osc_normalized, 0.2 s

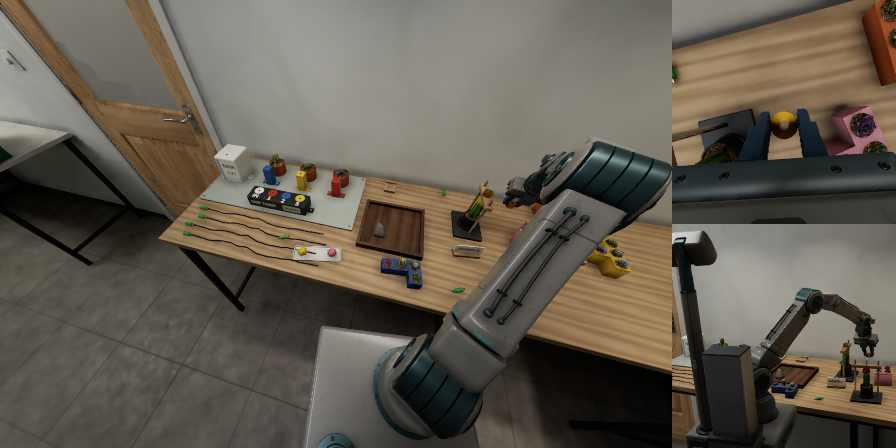R 637 -392 126, 40 -12 -91, -31 -95 0, 27. Base. Camera 0 159 682, 64 8 -77, 12 -99 0

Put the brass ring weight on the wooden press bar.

[-0.247, 0.010, 0.175, -0.003, -0.006, -0.149, 0.59, 0.000, 0.000, 0.000]
